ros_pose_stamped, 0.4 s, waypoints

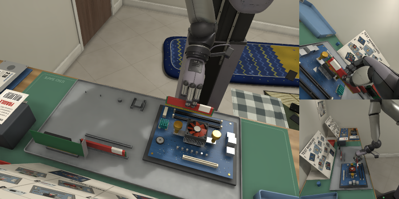R 420 -210 922, 22 -6 -97, 94 -24 23, 2, tips 13 33 104, 20 48 105, 5 47 104, -8 36 48. Base. Camera 832 -347 1361, -69 4 -73, 0 100 6
pose: {position: {x: 0.4198, y: -0.2100, z: 0.9220}, orientation: {x: 0.784, y: 0.610, z: 0.068, w: 0.093}}
gripper: {position: 0.0024}
thumb: {thumb_x: 0.0127, thumb_y: 0.0325, thumb_z: 0.1041}
index: {index_x: 0.0197, index_y: 0.0478, index_z: 0.1046}
middle: {middle_x: 0.0050, middle_y: 0.0473, middle_z: 0.1044}
ring: {ring_x: -0.0085, ring_y: 0.0356, ring_z: 0.0476}
base: {forward: 0.0000, left: 0.0000, turn_left: 0.000}

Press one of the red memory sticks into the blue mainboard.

pose: {position: {x: 0.4094, y: -0.1725, z: 0.8708}, orientation: {x: 0.784, y: 0.609, z: 0.073, w: 0.096}}
gripper: {position: 0.0000}
thumb: {thumb_x: 0.0130, thumb_y: 0.0388, thumb_z: 0.1020}
index: {index_x: 0.0190, index_y: 0.0453, index_z: 0.1037}
middle: {middle_x: 0.0055, middle_y: 0.0452, middle_z: 0.1038}
ring: {ring_x: -0.0084, ring_y: 0.0349, ring_z: 0.0483}
base: {forward: 0.0000, left: 0.0001, turn_left: 0.000}
